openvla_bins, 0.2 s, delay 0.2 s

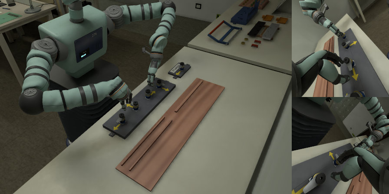R -89 36 1059, 5 76 65, 29 -63 72, 37, tips 12 15 104, 20 64 105, 5 64 105. L 34 -80 1188, 5 75 66, 24 -65 72, 37, tips 12 -15 104, 20 -64 105, 5 -64 105. Base. Camera 795, -5 -76 -65

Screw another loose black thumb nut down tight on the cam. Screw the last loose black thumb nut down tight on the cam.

122 139 124 125 75 83 116 128 128 128 128 128 128 128 128 128 122 139 124 124 65 74 116 128 128 128 128 128 128 128 128 128 128 128 128
